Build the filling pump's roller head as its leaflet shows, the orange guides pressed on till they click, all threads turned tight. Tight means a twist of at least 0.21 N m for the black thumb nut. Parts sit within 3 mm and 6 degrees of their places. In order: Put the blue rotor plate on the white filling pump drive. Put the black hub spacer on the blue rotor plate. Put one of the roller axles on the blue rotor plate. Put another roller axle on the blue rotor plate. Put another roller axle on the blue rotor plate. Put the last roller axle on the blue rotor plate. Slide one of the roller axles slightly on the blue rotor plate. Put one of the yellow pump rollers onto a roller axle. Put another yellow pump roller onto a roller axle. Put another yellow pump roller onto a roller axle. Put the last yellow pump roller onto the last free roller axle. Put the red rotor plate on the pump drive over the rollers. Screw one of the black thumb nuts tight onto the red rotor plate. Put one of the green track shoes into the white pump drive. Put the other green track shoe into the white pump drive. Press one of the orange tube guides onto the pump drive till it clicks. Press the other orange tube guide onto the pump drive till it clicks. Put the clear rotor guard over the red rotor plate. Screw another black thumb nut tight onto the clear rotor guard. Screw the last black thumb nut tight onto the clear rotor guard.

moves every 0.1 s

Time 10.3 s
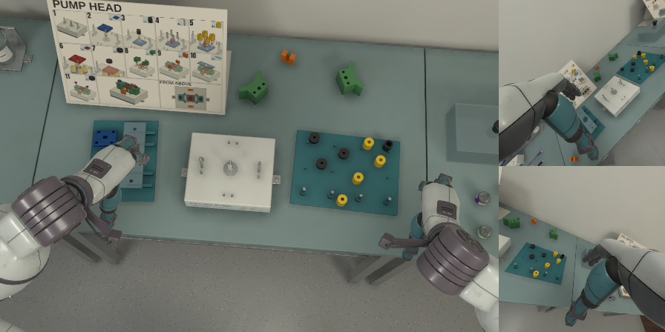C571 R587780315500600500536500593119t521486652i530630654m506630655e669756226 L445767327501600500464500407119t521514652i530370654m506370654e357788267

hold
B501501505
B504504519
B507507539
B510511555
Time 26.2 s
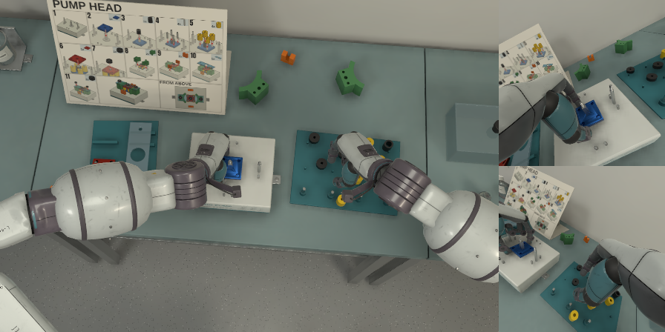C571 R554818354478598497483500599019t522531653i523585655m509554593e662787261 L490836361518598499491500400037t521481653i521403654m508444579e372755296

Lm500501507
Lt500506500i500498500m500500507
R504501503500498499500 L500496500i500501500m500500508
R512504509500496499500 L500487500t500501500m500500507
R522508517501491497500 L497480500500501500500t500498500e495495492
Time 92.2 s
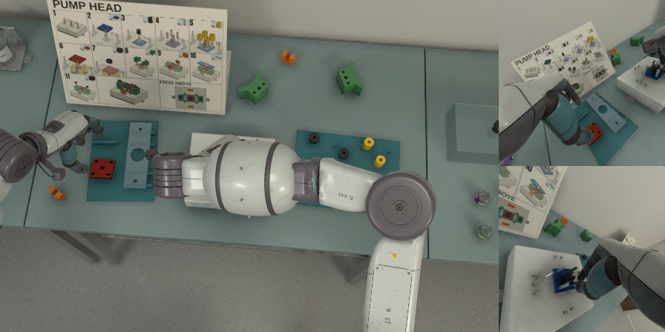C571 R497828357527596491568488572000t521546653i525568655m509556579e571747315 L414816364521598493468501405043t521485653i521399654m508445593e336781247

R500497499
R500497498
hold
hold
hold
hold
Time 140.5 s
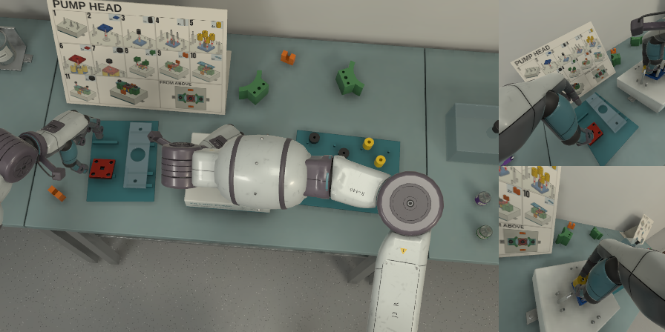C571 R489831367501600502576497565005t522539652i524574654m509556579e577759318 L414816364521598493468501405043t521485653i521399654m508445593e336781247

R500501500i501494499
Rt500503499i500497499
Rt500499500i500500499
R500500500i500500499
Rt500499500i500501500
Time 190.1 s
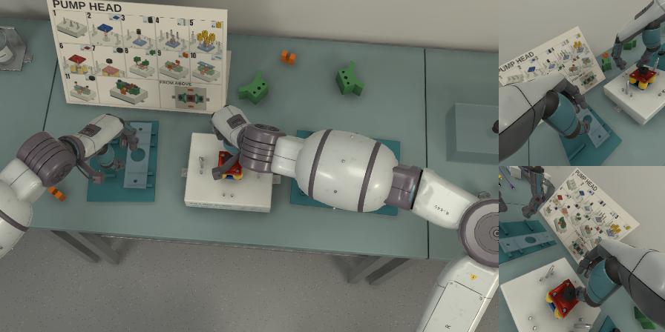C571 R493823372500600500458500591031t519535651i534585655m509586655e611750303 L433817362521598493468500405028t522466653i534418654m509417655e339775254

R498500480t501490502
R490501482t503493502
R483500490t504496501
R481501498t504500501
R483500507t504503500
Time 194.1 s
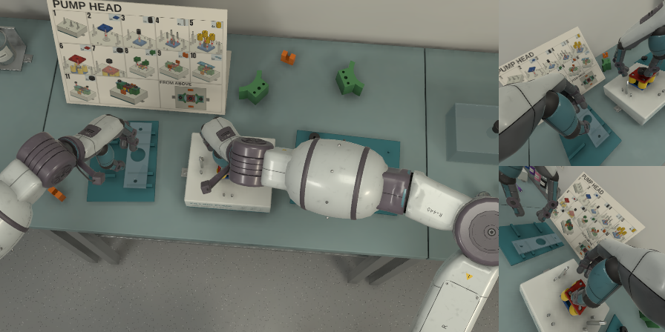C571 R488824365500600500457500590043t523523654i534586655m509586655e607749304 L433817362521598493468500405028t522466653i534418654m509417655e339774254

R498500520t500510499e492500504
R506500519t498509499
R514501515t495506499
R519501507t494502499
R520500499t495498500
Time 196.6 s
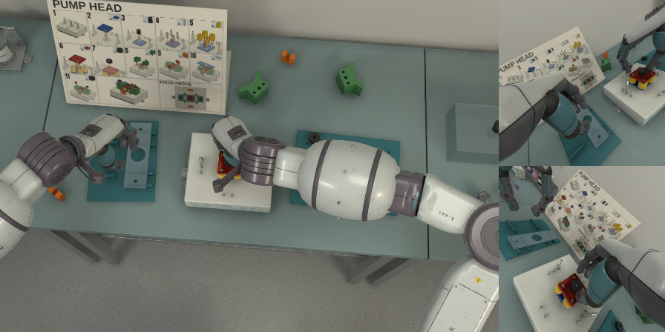C571 R493824365500600500458500591039t515527653i534586655m509586655e612749302 L433817362521598493468500405028t522466653i534418654m509417655e339774254

R501500488500492500500t507499501e508500495
R503500494500479500500t503503500e515509495
R502500499500468500500
R501501502500464500500t500503500
R500500502500463501500t500502500e514545508
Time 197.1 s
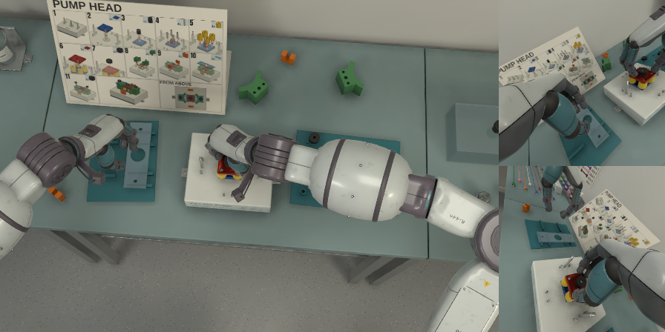C571 R493824362501600501427500569038t521528654i534586655m509586655e618755301 L433817362521598493468500405028t522466653i534418654m509417655e339774254

R500500501499463501500
R501501501499462501500
R500500501500462500500
R500500501500465500500
R499500501499471500500
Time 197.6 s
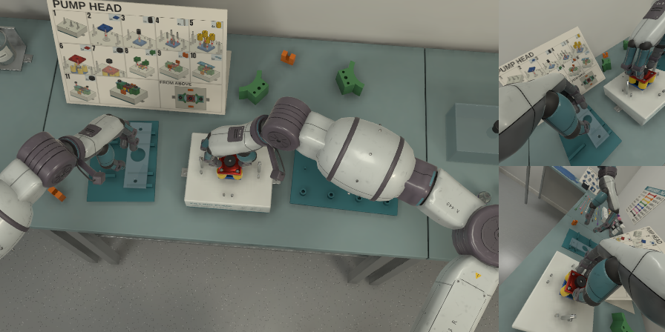C571 R493824362500600501401500512037t521530654i534586655m509586655e618776307 L433817362521598493468500405028t522466653i534418654m509417655e339775254

R499500500499481500500
R500500500499491500500
R500499500
hold
hold
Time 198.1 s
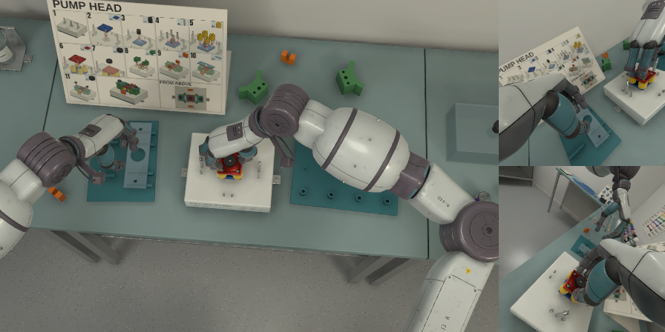C571 R493824362500600500400500494037t521530654i534586655m509586655e615780309 L433817362521598493468500405028t522466653i534418654m509417655e339775254

R500501500t500503500i500497500m500497500
Rt500506500i500495500m500494500e499496500
R500501500i500495500
Rt500505500i500495500m500494500
Rt500505500i500495500m500494500
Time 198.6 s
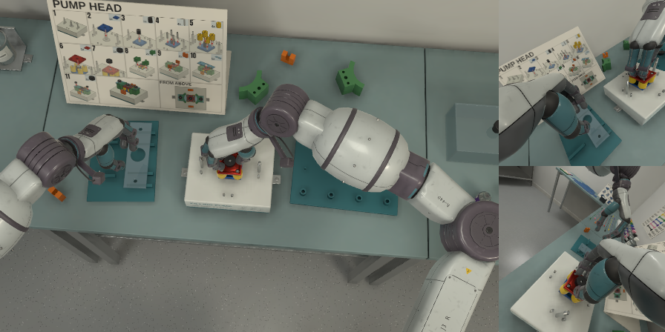C571 R493824362500600500400500494025t522535654i534581655m509580655e615779309 L433817362521598493468500405028t522466653i534418654m509417655e339774254

Rt500505500i500495500m500494500
Rt500500499i500494500m500498500
Ri500494500m500500499
Rt500509498i499497499m500495498
R501500500500503500500t502522494i498493497m500490496
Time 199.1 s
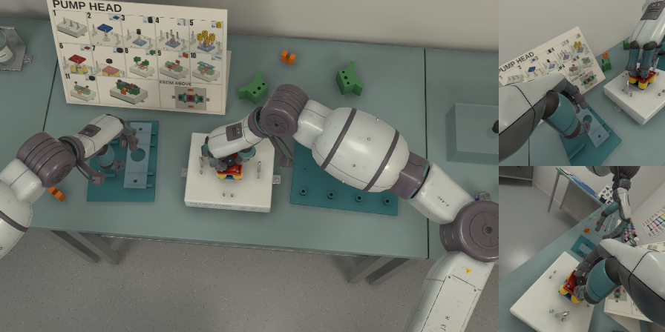C571 R493824362500600500400500495019t522537653i534575655m509576655e615779309 L433817362521598493468500405028t522466653i534418654m509417655e339774254

R501500500500517500500t502528492i498491496m499487495
R500500500500532500500t502526492i498489496e516474485
R500500500500539500500t503524492
R499500500501538500500t504525492i497488496m500488495
R499500501501537500500t505529489i497486495m500486494e503464488
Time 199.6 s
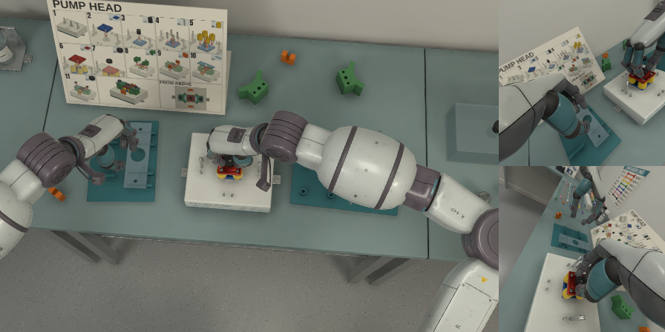C571 R493824362501600500409501542015t520540653i534575654m508575654e620767304 L433817362521598493468500405028t522466653i534418654m509417655e339775254

R499500501500536501500t505527491i497488496m500487495
R500500501500536501500t506530489i497486495m499486494e494483498
R500500501500536500500t507533487i497485494m499484493
R500500501501535500500
R500500502501533499500t508533487
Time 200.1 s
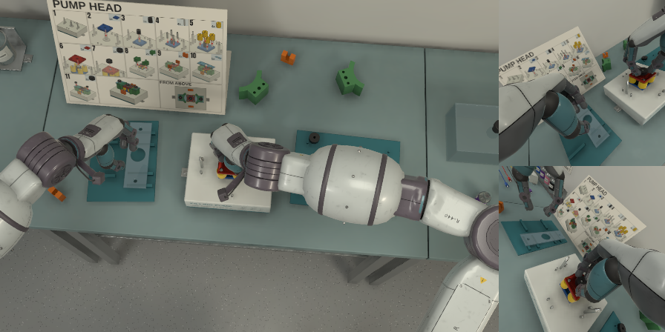C571 R493824361499600500455500590015t518540653i534574654m509576655e616757302 L433817362521598493468500405028t522466653i534418654m509417655e339774254

R500500502500531499500t509533487
R500500502500530499500
R501500502500528499500e475485507
R501500502500525499500
R501500502500522499500t512533487m499483492
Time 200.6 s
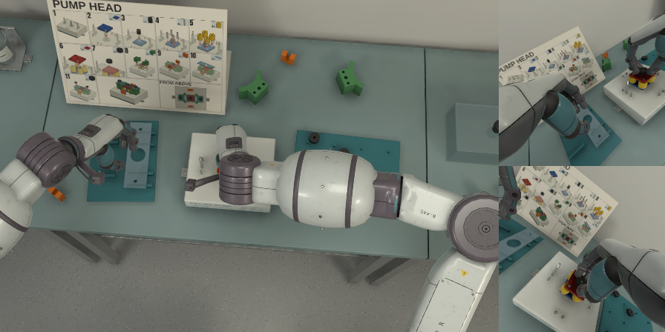C571 R493824362500600500501500600014t516540653i534573654m509576655e606750306 L433817362521598493468500405028t522466653i534418654m509417655e339774254

R502500502500514499500
Rt514534487
R502500501
hold
Rt515534487
R502500502500504500500
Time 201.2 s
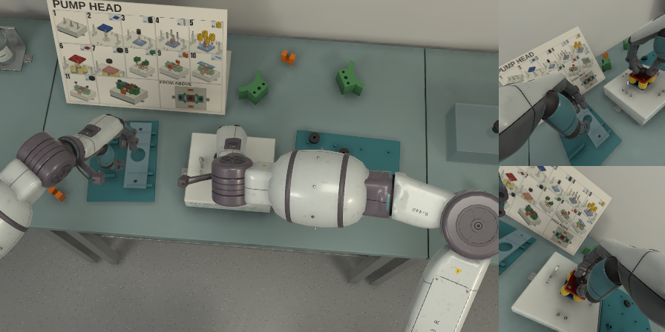C571 R493824362500600500508500600014t516540653i535573654m510576655e602749307 L433817362521598493468500405028t522466653i534418654m509417655e339774254

R502500502500508500500t516534486
R502500501499515500500e486493503
R502500501499522500500
R502500502499528500500t516534486
R502500501500530499500e468495509
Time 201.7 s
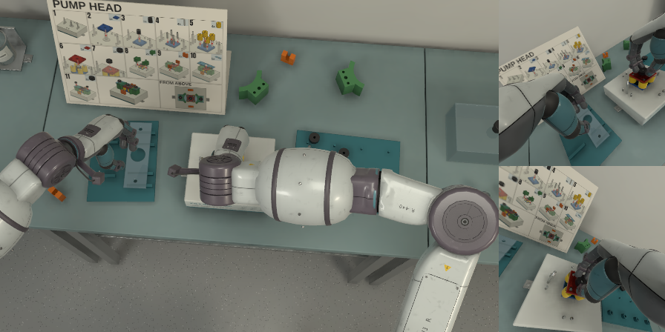C571 R493824362499600500534500594015t517540653i535573654m510576655e595747309 L433817362521598493468500405028t522466653i534418654m509417655e339774254

R502500501500528499500t517534486m498482491
R502500501499524499500e474496506
R502500501499518499500
Rt518535486
hold
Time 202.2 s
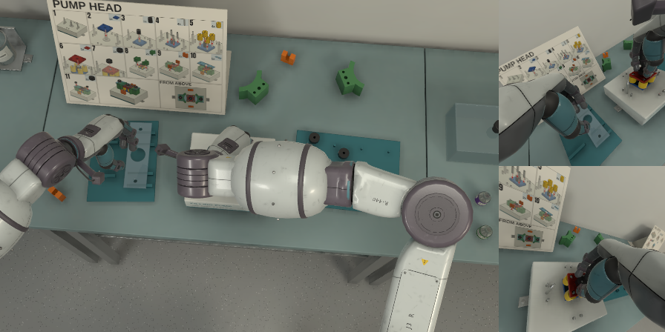C571 R493824362500600500563500578015t517540653i535573654m509576655e585746311 L433817362521598493468500405028t522466653i534418654m509417655e339775254

Rt519535486
hold
Rt515527491i497490496m499486494
Rt505509498i499496499m500495498
R503499501t499500500i500501500m500501500
R503499501499503500500t500499500
Ri500502500m500501500
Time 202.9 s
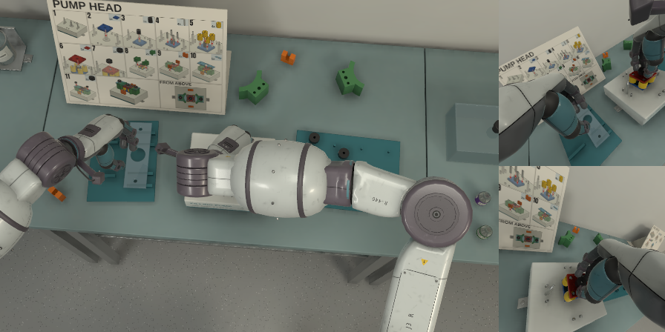C571 R493824362500600500564500577019t516536653i535574654m509577655e585745311 L433817362521598493468500405028t522466653i534418654m509417655e339775254

Rt501501499
Rt501500499i500503500m500503500
Rt502496499i500508500m500506500
Rt504493500i499512501m500509500
Rt506493500i499508501m500506500
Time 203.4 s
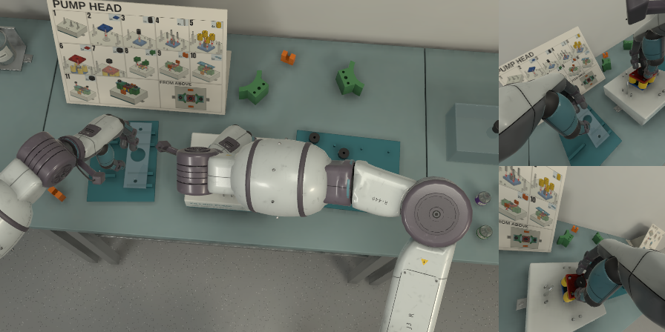C571 R493824362500600500565500576034t519530653i535584654m509585655e585746311 L433817362521598493468500405028t522466653i534418654m509417655e339775254

Rt503497501
R499495499i499501500m500501500
R499487499t500497500i499504500m500504500
R501482502t500494500i500508500m500508500
R503483508t500490500i500510500m500510500
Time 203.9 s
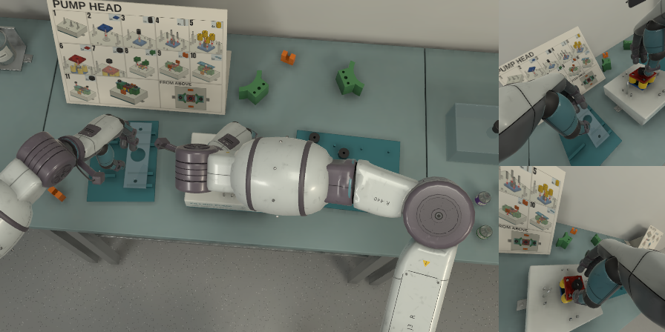C571 R494819362500600500565500576047t521524653i534591655m509592655e585744311 L433817362521598493468500405028t522466653i534418654m509417655e339775254

R508489520t500491500i500510500m500510500e504496497
R515496536500501500500i500506500m500506500e504502500
R520502549500502500500e503508503
R523506555e503513505
R523508557501502500500e502515506
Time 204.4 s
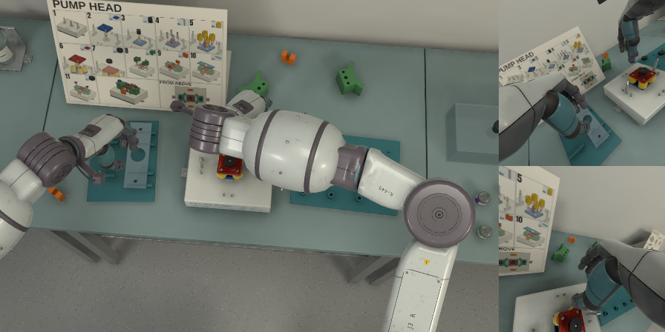C571 R502818383500600498566501575062t521517653i534599655m509599655e586746311 L433817362521598493468500405028t522466653i534418654m509417655e339775254

R523508557501502500500e498515507
R522508556e495516508
R522510553501502500500e493516508
R519512547e492516508
R515515538502501500500e493515507
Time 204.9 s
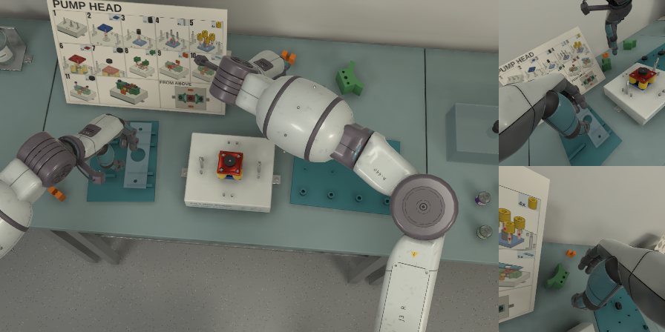C571 R513823409500600498569501573062t521517653i534599655m509599655e583754315 L433817362521598493468500405028t522466653i534418654m509417655e339774254

R510517525502501500500
R505516514
R502511505
R500506501
hold
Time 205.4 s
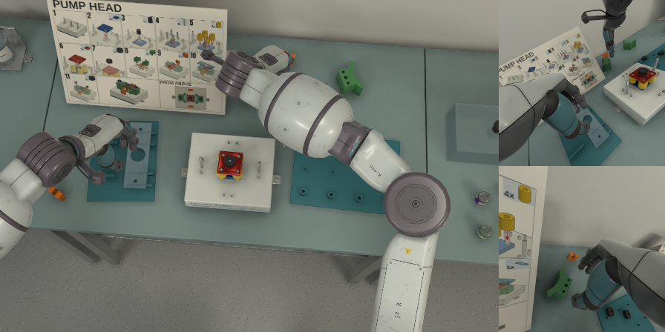C571 R515829415500600500569500572062t521517653i534599655m509599655e581759317 L433817362521598493468500405028t522466653i534418654m509417655e339774254

hold
hold
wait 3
R497506503
R494514506
R492524508
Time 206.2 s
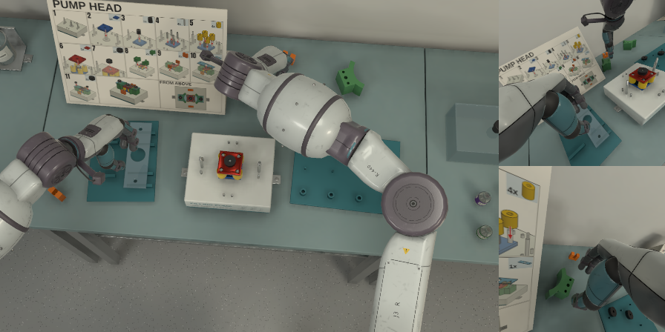C571 R514831416500600500569500572062t521517653i534599655m509599655e580761318 L433817362521598493468500405028t522466653i534418654m509417655e339774254

R492527509e488513506
R494527506
R497521503
R499516501
R499511500
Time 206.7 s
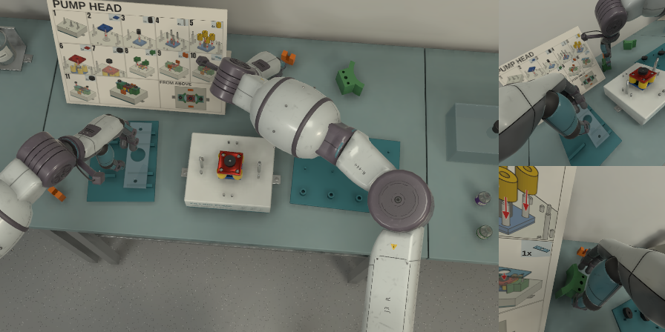C571 R511843418500600499569500572062t521517653i534599655m509599655e576767321 L433817362521598493468500405028t522466653i534418654m509417655e339774254

hold
hold
hold
R501500500
hold
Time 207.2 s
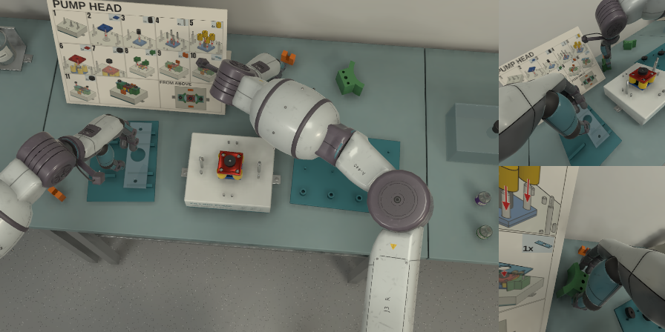C571 R511844418500600500569500572062t521517653i534599655m509599655e576768321 L433817362521598493468500405028t522466653i534418654m509417655e339774254

hold
Rt500504500i500498500m500498500
Rt500507500i500495500m500495500
Ri500495500m500495500
R500500500500499500500t500505500i500495500m500495500
Rt500499500i500495500m500495500
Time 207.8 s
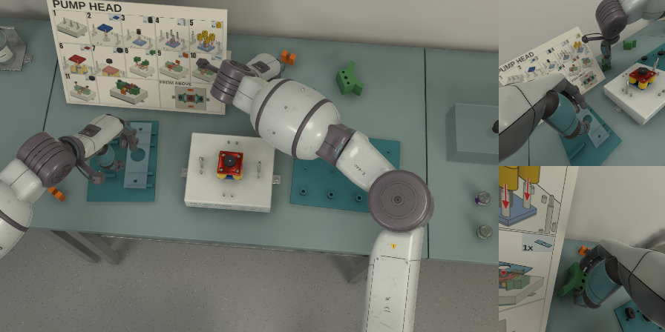C571 R511844418500600500569500573050t521523653i534593655m509593655e576768321 L433817362521598493468500405028t522466653i534418654m509417655e339774254

R500500500500500500500i500494500m500495500
Ri500499500m500498500
Rt501510499i500498499m500497499
Rt502520497i499495499m500494498
Rt502525495i499489498m499490497
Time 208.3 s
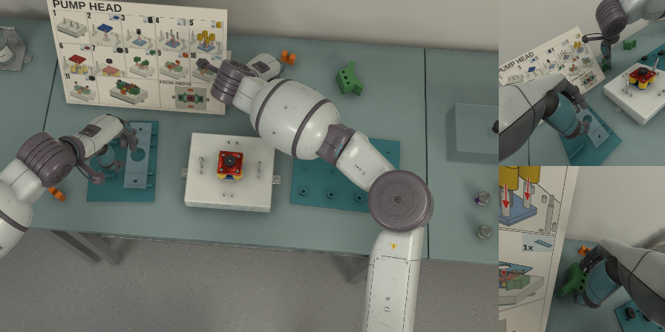C571 R511844418500600500569500572045t522525653i534591654m509591655e576768321 L433817362521598493468500405028t522466653i534418654m509417655e339774254

Rt501522495m499489496
R500495500t501522495i499486497m499486496
R500486498500499500500
R500476490500496500500t501523495m500487496e510483494
R500470476500492500500i499488498e522476489
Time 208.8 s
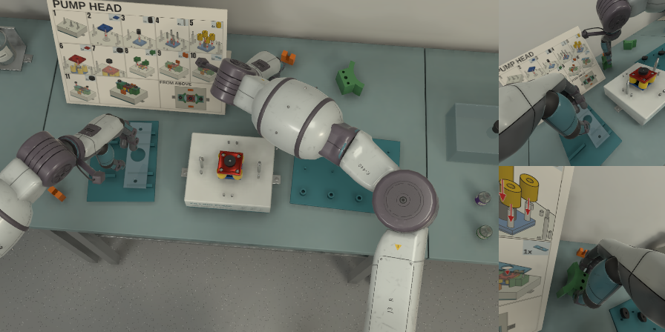C571 R511839416500600500566500575044t521525653i534589654m509590654e578765320 L433817363521598493468500405028t522466653i534418654m509417655e339774254

R500466461500488500500e534472484
R500464450500484500500e543471479
R499462444499481501500e545471476
R499464442499479501500e544474474
R499464443499479500500e542477473
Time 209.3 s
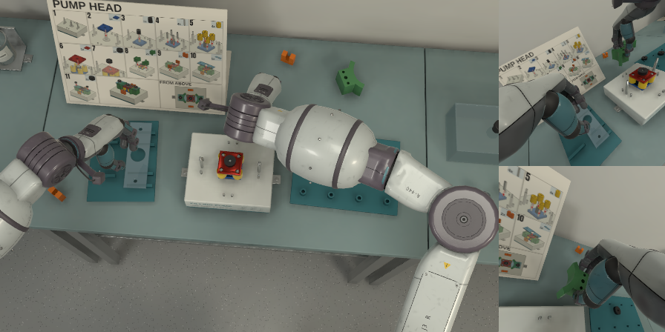C571 R511821390500600501541499591044t521525653i534589655m510590654e598751309 L433817362521598493468500405028t522466653i534418654m509417655e339775254

R499465443498479500500e540481473
R499467446498480500500e536488476
R499471451498483500500e534503483
R500479458498487500500e527508488
R500489466498491500500e518505491
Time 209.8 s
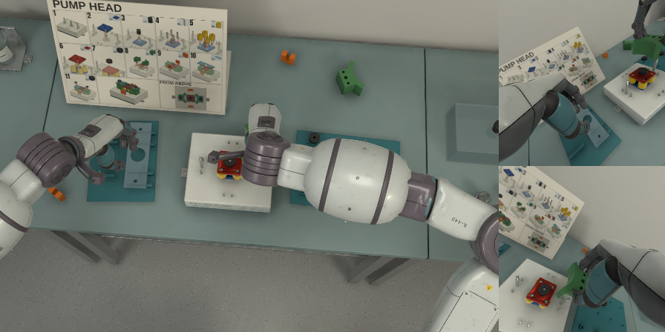C571 R510807366501600500513499599044t521525653i534589655m510590654e615747299 L433817362521598493468500405028t522466653i534418654m509417655e339774254

R499498476499493500500e511501493
R499504486e508502496
R499506494499498501500
R500505499
hold
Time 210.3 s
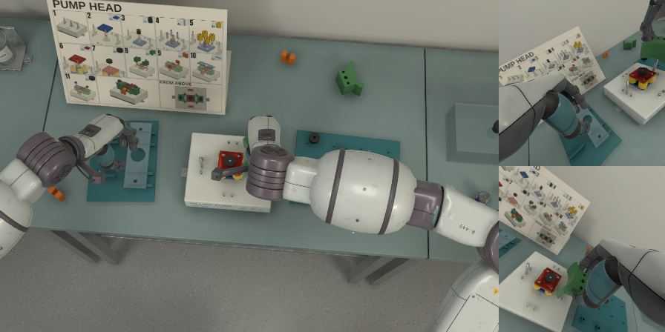C571 R510809361500600500508500600044t521525653i534589655m510590654e619748297 L433817362521598493468500405028t522466653i534418654m509417655e339775254

R500500500499500500500
R500499500
R500499500
hold
hold
R500505500500501502500
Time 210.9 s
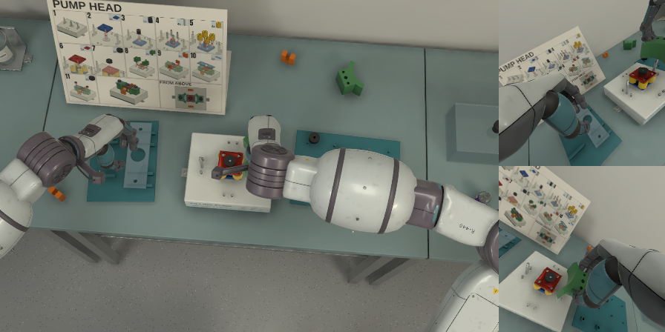C571 R510809361500600499508501600044t521525653i534589655m510590654e619749297 L433817362521598493468500405028t522466653i534418654m509417655e339775254

R501509501500503503500
R501511501
R501508500
R500504500
hold
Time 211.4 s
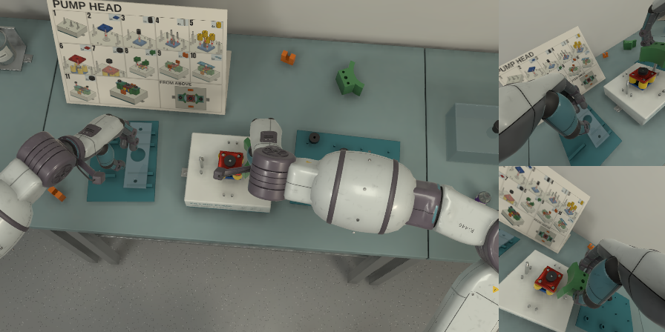C571 R510813361498600499510501599044t521525653i534589655m510590654e620751298 L433817362521598493468500405028t522466653i534418654m509417655e339775254

hold
R500500499500500501500
hold
hold
R500506500
R500514500e498505503
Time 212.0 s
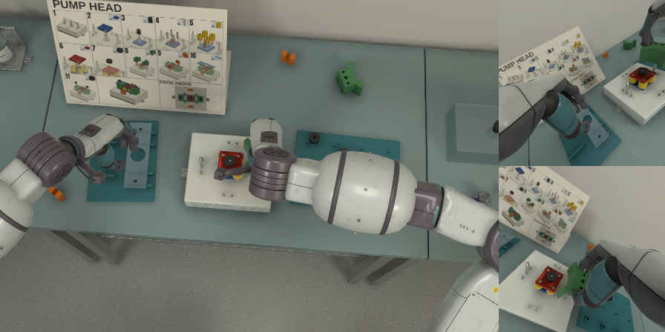C571 R510813361497600499510501599044t521525653i534589655m510590654e620752298 L433817362521598493468500405028t522466653i534418654m509417655e339775254

R500523500e499508504
R500527500e498510505
R500527500e500513505
R500523500e500510504
R500518500t503524495m499488497
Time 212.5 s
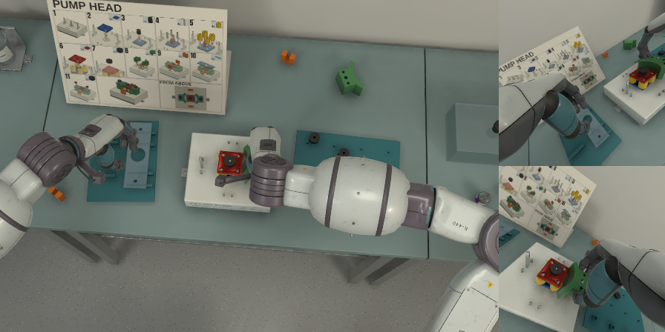C571 R510826361497600499510501599044t521525653i534589655m510590654e620757300 L433817362521598493468500405028t522466653i534418654m509417655e339775254

R500512499
hold
R500501500
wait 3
R500500500t501512498i499494499m500494499
Rt500501500i500500501m500499500
Rt500499500i500501500m500501500
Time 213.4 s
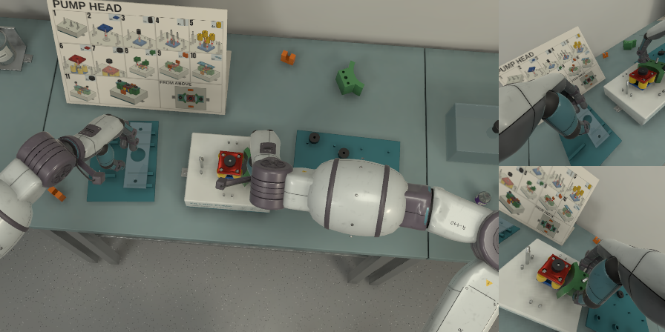C571 R510829361497600499510501599046t521524653i534590655m509590655e620759301 L433817362521598493468500405028t522466653i534418654m509417655e339774254

hold
Rt500500499i500501500m500501500
Rt500499500i500501500m500501500
Rt500496500i500505500m500505500
Rt500493500i500508499m500507499
Rt500496500i500506500m500506500
Ri500503500m500503500
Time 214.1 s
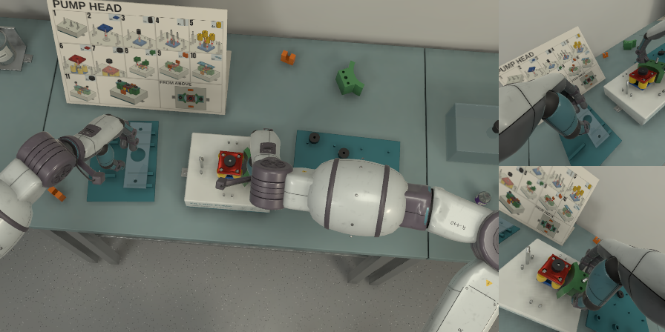C571 R510829361497600499510501599061t521517653i534598655m509598654e620759301 L433817362521598493468500405028t522466653i534418654m509417655e339774254

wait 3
R500500500500501500500
hold
hold
R500490500i500501500m500501500
R501482500
